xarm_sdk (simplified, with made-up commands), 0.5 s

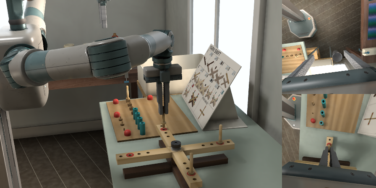R 554 -287 151, 0 0 -100, 100 0 0, 8. L 424 541 345, 0 0 -100, 0 100 0, 128. Base. Camera 267 -1494 673, 16 93 -34, 98 -18 -4
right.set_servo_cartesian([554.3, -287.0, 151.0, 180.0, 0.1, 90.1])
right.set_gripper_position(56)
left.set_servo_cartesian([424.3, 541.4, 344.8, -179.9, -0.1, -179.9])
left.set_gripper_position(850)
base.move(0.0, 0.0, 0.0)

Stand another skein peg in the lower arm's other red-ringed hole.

right.set_servo_cartesian([554.4, -286.6, 133.7, 179.9, 0.1, 90.1])
right.set_gripper_position(3)
left.set_servo_cartesian([424.5, 541.3, 344.8, -179.9, 0.0, -179.9])
base.move(0.0, -0.2, 0.0)
